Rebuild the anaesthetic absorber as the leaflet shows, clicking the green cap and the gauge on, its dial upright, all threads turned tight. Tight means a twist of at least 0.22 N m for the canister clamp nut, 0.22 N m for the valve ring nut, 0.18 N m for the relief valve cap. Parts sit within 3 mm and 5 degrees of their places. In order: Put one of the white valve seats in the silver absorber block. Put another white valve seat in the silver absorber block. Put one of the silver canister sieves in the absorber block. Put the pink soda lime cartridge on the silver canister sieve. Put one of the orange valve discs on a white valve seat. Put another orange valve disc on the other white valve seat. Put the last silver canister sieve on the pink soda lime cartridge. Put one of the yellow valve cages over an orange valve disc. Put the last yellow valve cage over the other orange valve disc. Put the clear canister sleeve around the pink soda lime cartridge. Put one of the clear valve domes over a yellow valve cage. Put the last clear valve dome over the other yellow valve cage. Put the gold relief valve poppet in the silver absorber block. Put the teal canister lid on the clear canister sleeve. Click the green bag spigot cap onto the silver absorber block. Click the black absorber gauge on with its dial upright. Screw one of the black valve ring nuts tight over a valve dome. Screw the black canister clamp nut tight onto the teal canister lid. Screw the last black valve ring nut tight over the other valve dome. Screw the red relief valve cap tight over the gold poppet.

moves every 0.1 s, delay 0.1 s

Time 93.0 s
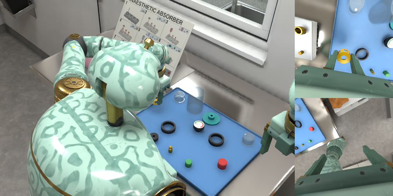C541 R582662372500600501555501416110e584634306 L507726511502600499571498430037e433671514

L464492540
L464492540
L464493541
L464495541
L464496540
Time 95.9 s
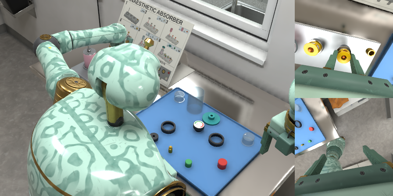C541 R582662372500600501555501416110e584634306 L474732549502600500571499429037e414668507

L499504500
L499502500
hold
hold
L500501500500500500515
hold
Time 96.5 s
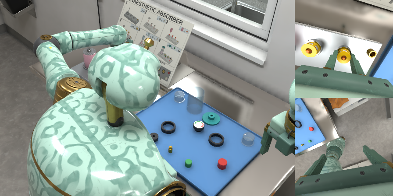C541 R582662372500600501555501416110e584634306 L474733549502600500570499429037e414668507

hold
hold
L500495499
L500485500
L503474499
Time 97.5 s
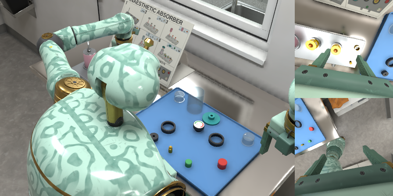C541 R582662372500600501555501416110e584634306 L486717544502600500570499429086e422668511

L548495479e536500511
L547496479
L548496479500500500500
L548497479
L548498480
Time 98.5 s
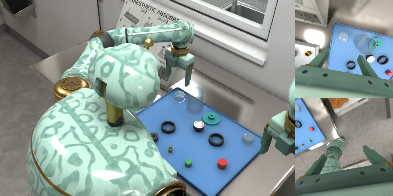C541 R582662372500600501555501416110e584634306 L539714521501600500571499429086e469668513

L535507484
L522509490
L511509496
L503505499
L500501500
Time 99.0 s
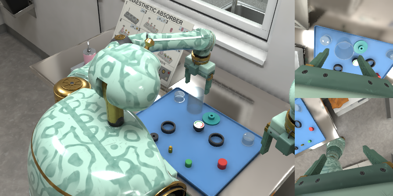C541 R582662372500600501555501416110e584634306 L553718515501600500571499429086e480670509

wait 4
L499500500
hold
hold
L499507500
L499515500
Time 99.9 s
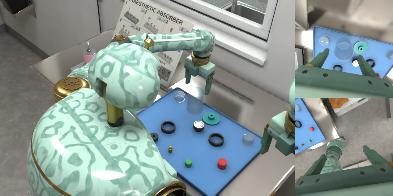C541 R582662372500600501555501416110e584634306 L553719515502600500571499429086e479670509

L499520500
L500519500
L500515499
L500509499
hold
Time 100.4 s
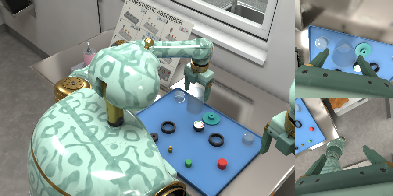C541 R582662372500600501555501416110e584634306 L553728515501600500571499429086e479675509

hold
L499499500500500500469
hold
hold
hold
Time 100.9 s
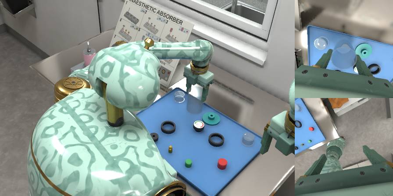C541 R582662372500600501555501416110e584634306 L553729515501600500571499429067e479675509

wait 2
L499488501
L496475502
L488463506
L480457510
L471459516
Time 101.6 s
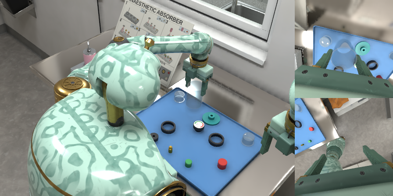C541 R582662372500600501555501416110e584634306 L549717517502600500570499429067e474668511

L464465520
L459472523
L456479524
L454483525
L454486525
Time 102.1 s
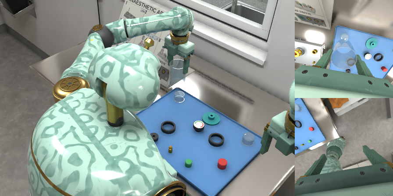C541 R582662372500600501555501416110e584634306 L528701529502600500570499429067e455661515

L453488525
L453489526
L453488526
L452488526
L452489526
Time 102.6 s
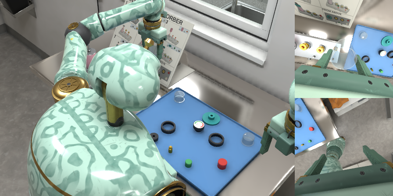C541 R582662372500600501555501416110e584634306 L503695543502600500570499429067e436660514

L453489526
L454489526
L454489525
L454488525
L453488526
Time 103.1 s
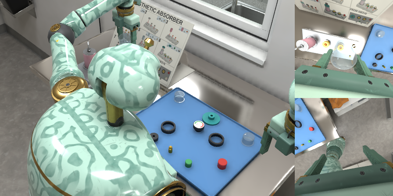C541 R582662372500600501555501416110e584634306 L477689557502600500570498429067e425659512

L453489526
L454490526
L454490526
L453492527
L453497526
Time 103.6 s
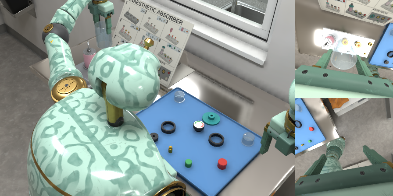C541 R582662372500600501555501416110e584634306 L452683572503600500570498429067e424657511

L457505524
L473523514
L490537505
L497532502
L499520500
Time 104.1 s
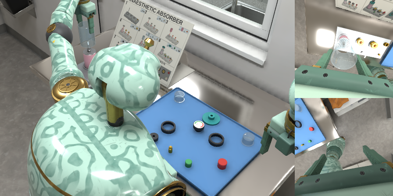C541 R582662372500600501555501416110e584634306 L437694580501600500570499429067e424661511

L501509499
hold
L500500500
hold
hold
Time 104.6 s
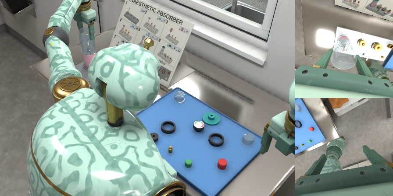C541 R582662372500600501555501416110e584634306 L437698580502600500570499429067e423662511

L501501500
L501503499
L500505499
L500505500
L500505500
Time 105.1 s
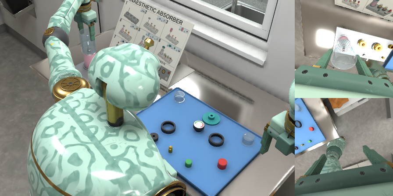C541 R582662372500600501555501416110e584634306 L437700580502600500570499429067e422662511

L500505499
L500504499
L500503500
hold
L500500500
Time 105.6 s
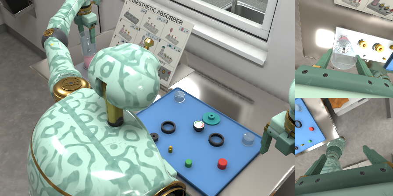C541 R582662372500600501555501416110e584634306 L437703580502600500570499429067e422663511

hold
hold
L500505499
L500511499
L499519500
L499525500
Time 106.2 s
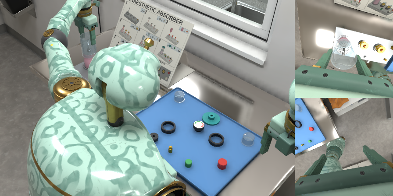C541 R582662372500600501555501416110e584634306 L438706580502600500570499429067e420665510

L499525499
L500522499
L500517500
L500513500
L500509499
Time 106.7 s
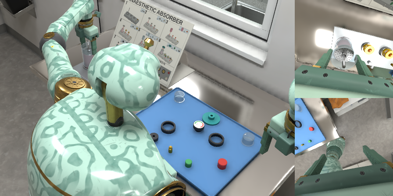C541 R582662372500600501555501416110e584634306 L438719580502600500571499429067e419667510

L500505499
hold
hold
hold
L499501500500500500515
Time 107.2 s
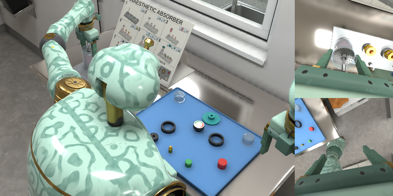C541 R582662372500600501555501416110e584634306 L438721580502600500571499429067e419667509

hold
hold
hold
L500493500
L500481500
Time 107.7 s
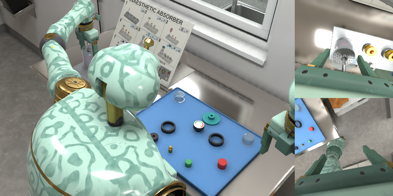C541 R582662372500600501555501416110e584634306 L437720580502600500571499429082e419667510

L500467499
L500454499
L509454495500500500480
L525465488
L537480482
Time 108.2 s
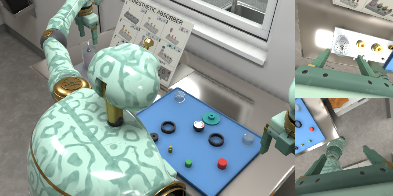C541 R582662372500600501555501416110e584634306 L442699578502600501570499429062e420663510

L545495478
L548506476
L549512475
L549514475
L548516475
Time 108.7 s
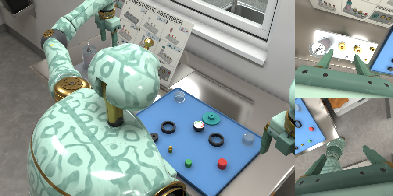C541 R582662372500600501555501416110e584634306 L468701565501600501571500429062e422665511

L548516476
L548516476
L548516476e521502506
L548516475
L547515476
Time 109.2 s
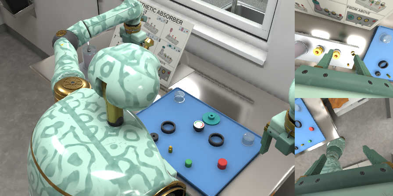C541 R582662372500600501555501416110e584634306 L494710552501600500571499429062e432667514

L547516476
L547516477
L546516477
L546517477
L546519477
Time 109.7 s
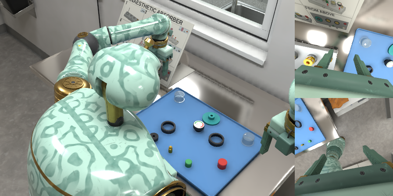C541 R582662372500600501555501416110e584634306 L520719540501600500571499429062e451671515

L543522478
L537526481
L527525486
L515519493
L505512497
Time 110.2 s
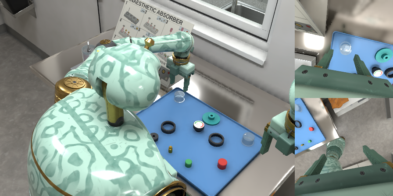C541 R582662372500600501555501416110e584634306 L538732531501600500571499429062e466677513

L501505499
hold
hold
hold
L499507500
L498516500
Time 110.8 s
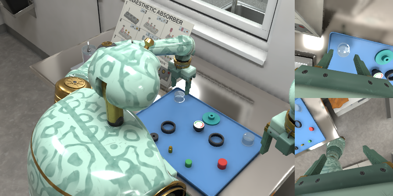C541 R582662372500600501555501416110e584634306 L538734531502600500571499429062e466679512

L499521499
L500521500
L500516500
L499510500
hold
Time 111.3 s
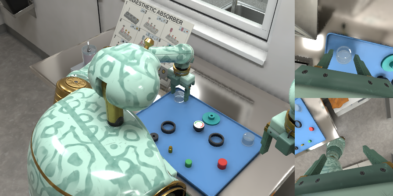C541 R582662372500600501555501416110e584634306 L538744530501600500571499429062e467683511

hold
hold
L500500499500500500469
hold
hold
